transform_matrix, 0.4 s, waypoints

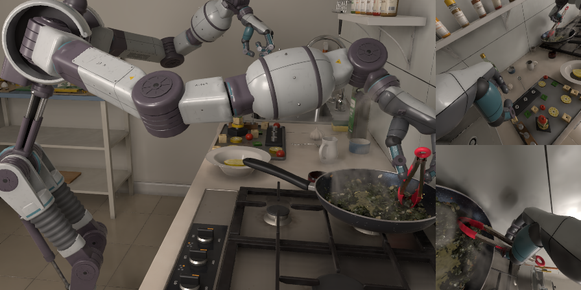R 857 -776 172, -24 -51 -83, 89 -45 2, 22, tips 24 35 153, 29 79 154, 5 76 153. L 742 102 293, -9 -14 -98, -82 57 0, 7, tips 24 -38 133, 26 -78 135, 9 -54 93. Base. Camera 355 -1470 480, 14 94 -32, 99 -15 0
right matrix: 0.382 0.893 -0.239 0.857 0.734 -0.450 -0.508 -0.776 -0.561 0.019 -0.827 0.172; gripper: 0.022; thumb: 0.024 0.035 0.153; index: 0.029 0.079 0.154; middle: 0.005 0.076 0.153
left matrix: -0.562 -0.822 -0.095 0.742 -0.809 0.570 -0.144 0.102 0.173 -0.004 -0.985 0.293; gripper: 0.007; thumb: 0.024 -0.038 0.133; index: 0.026 -0.078 0.135; middle: 0.009 -0.054 0.093
base: 0.000 0.000 0.000

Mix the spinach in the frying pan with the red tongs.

right matrix: 0.386 0.891 -0.239 0.788 0.746 -0.454 -0.488 -0.731 -0.544 0.010 -0.839 0.170; gripper: 0.007; thumb: 0.025 0.068 0.141; index: 0.029 0.056 0.145; middle: 0.006 0.065 0.149
left matrix: -0.562 -0.822 -0.093 0.740 -0.809 0.569 -0.144 0.103 0.172 -0.006 -0.985 0.294; index: 0.027 -0.078 0.135
